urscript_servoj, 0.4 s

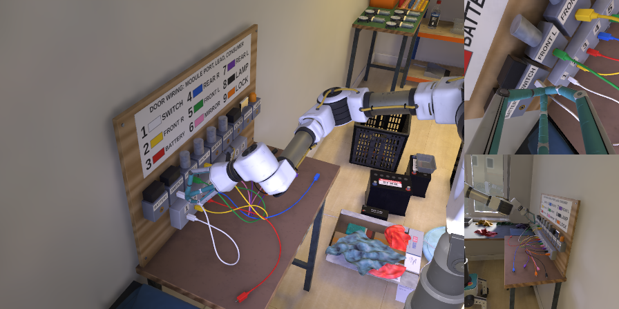R joints 71 17 -94 95 20 -82 -87, 730 28 215, 75 -9 -65, -65 8 -76, 1, tips 0 3 196, 2 8 200, -4 8 199. Torso joints 434. Base. Camera 269 869 1025, 29 -76 -58, -93 -36 0
servoj([1.2314, 0.2997, -1.6336, 1.6575, 0.3566, -1.4364, -1.5133])
rq_move(254)
set_thumb([0.000, 0.003, 0.196])
set_index([0.002, 0.008, 0.200])
set_middle([-0.004, 0.008, 0.199])
set_torso([0.434])
set_base([0.000, 0.000, 0.0000])

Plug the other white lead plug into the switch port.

servoj([1.2554, 0.3654, -1.6147, 1.8690, 0.3815, -1.5015, -1.5525])
rq_move(221)
set_thumb([0.000, -0.018, 0.199])
set_index([0.016, 0.009, 0.199])
set_middle([-0.016, 0.009, 0.200])
